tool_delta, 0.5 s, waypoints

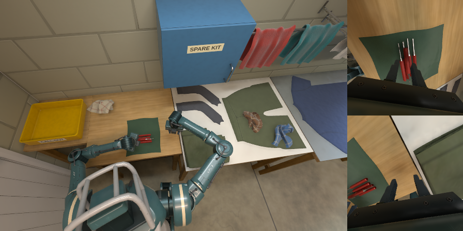R 26 975 418, -1 100 1, 99 1 -13, 45. L -233 1016 365, 1 92 39, 26 -38 89, 31. Base. Camera 1080, 2 87 49, 100 -2 0

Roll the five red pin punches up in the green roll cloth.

R500500500 L532483483520487564506 B500500500
